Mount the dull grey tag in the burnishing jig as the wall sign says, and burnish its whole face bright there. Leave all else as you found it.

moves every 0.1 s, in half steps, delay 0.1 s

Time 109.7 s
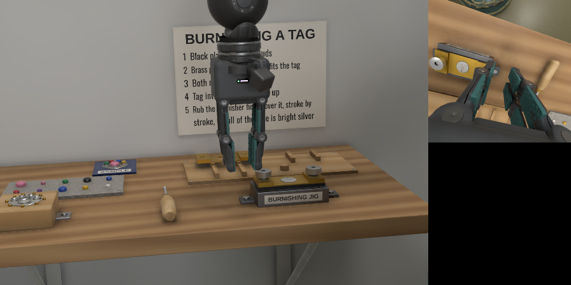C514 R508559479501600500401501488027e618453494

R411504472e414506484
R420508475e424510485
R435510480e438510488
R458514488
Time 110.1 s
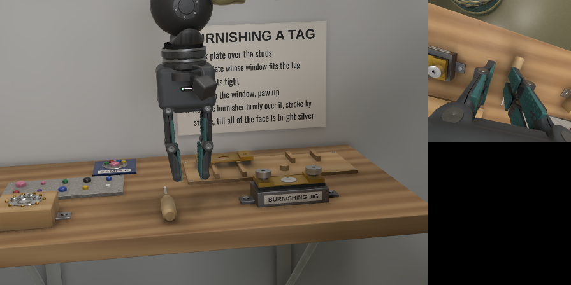C514 R489561473501600500401501488027e598454490

R476516493
R492512497
hold
hold
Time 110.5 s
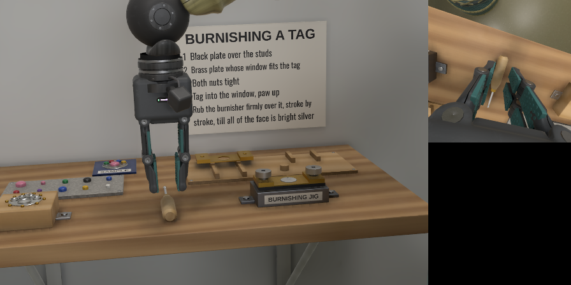C514 R483564471501600500401501488027e591456489

R500500500
hold
R500500500500498500500
R500508497500498500506
R501524496
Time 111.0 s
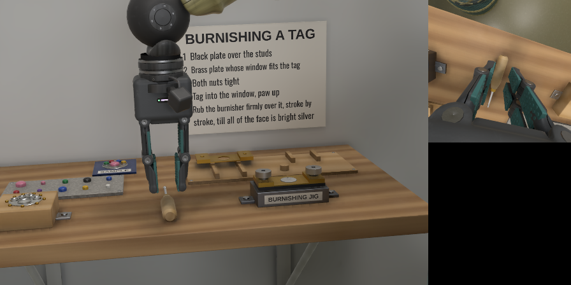C514 R483564471500600500401500487027e591456489

R500536497
R500540497e486512506
R500534497e489512508
R500522500
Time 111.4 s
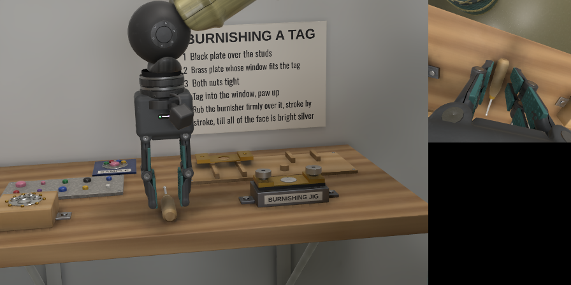C514 R483571471500600500401500487033e589458490

R500512500
hold
hold
hold
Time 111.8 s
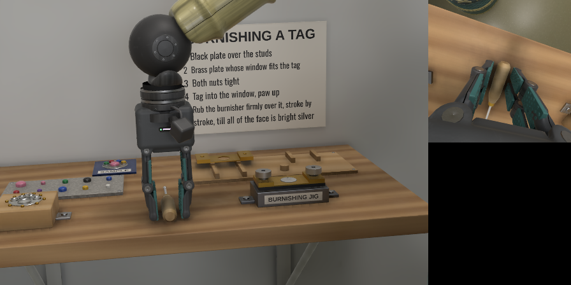C514 R483574471500600500401500487033e587459490

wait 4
R501498501500500500467
hold
R500500500
hold
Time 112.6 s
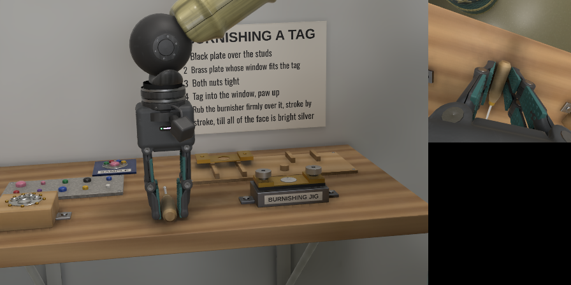C514 R483574471500600500401500487019e588459490

hold
hold
R499488499499502501500
R499464499497504500500
R494436500487508498500e525502514
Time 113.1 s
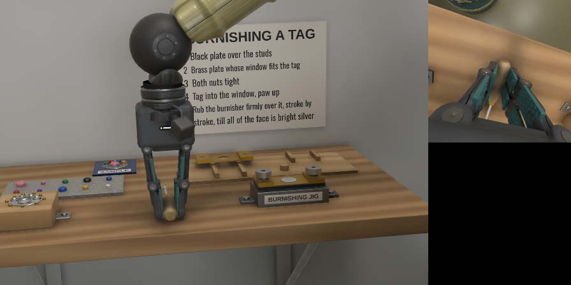C514 R483573471500600500401500488019e588458490

R489414503473516498500e534518537
R491412506465522498500e539526548
R504424504460524500500
R518440504458526502500
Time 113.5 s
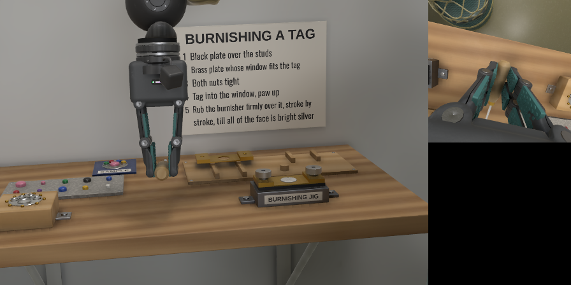C514 R481556471500599483400500499019e595461496

R530448510452530505500
R538456516446532508500
R544460522442534512500e611574584
R548462526443536516500e627586583
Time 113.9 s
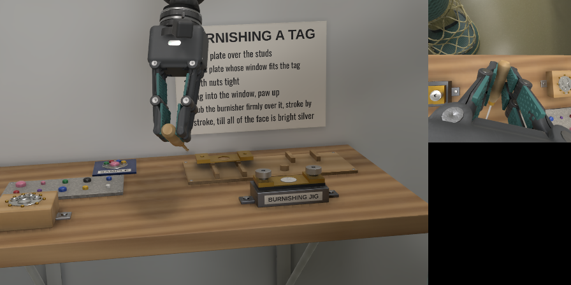C514 R487545473489587452402499521019e611469509

R553466532445536521500
R560472533446536525500e647586552
R569476533446536528500e654570528
R577480530450534532500e655564510
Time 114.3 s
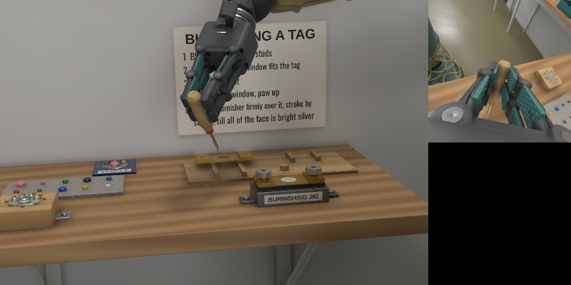C514 R498538480462558428412499547019e640487524

R585486526456534532500e656572499
R589494522460532531500e651580492
R589500516466528531500e637580483
R579508509474522525500e613572478
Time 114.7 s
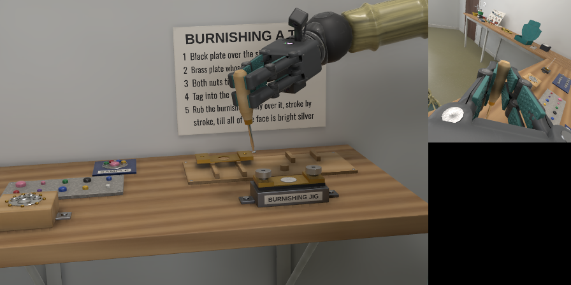C514 R516534486433520428427500568019e674502524

R558522502483514517500e578564485
R535534499491506508500e545552495
R517538497
R506532497
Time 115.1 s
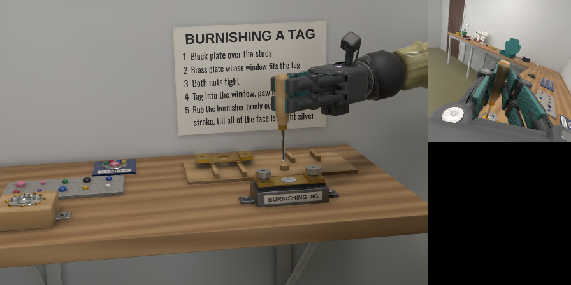C514 R530539487423500436436500577019e693516521

hold
R499504499
hold
hold
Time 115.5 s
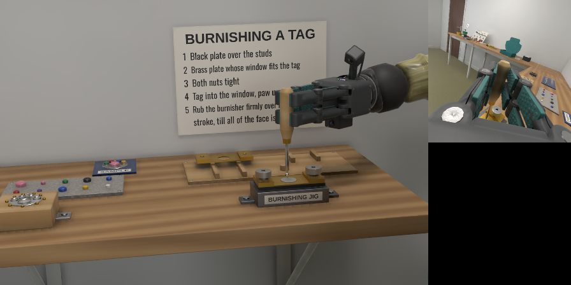C514 R531543487423500436436500577019e693518521

R499502499
R499504499
R499506499
R499506499
R499506499
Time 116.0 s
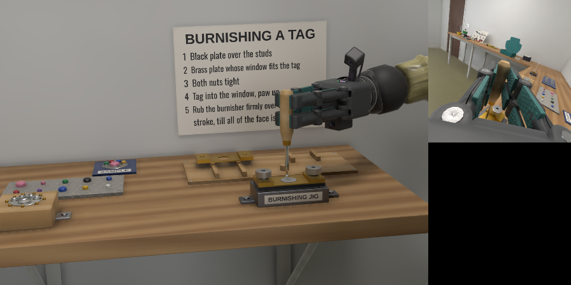C514 R531544487423500436436500577019e693519522

R500504500
R500504500
R500506500
R499500499
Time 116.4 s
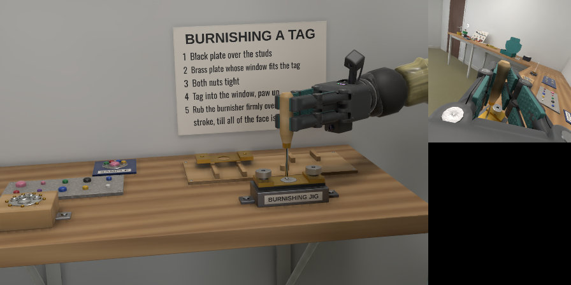C514 R531545487424500436436500576019e693519522

hold
hold
R500500500
hold
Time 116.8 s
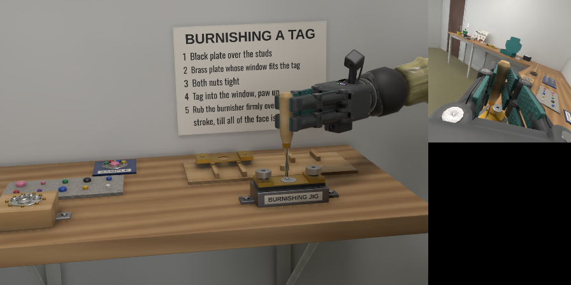C514 R531545487424500436436500576019e693519522

hold
R507500490500500503500
R510502485
R494502503499500501500
R477504522497500500500
